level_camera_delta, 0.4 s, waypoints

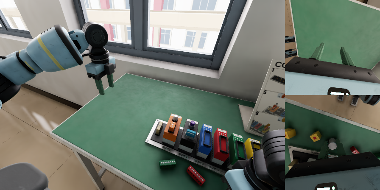R 244 412 95, -1 100 -1, -100 -1 -7, 24. L -153 289 435, 0 100 1, 43 -1 90, 53. Base. Camera 437, 0 60 80, 100 0 0

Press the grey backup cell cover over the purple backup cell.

R492388524500504500476 L500500500
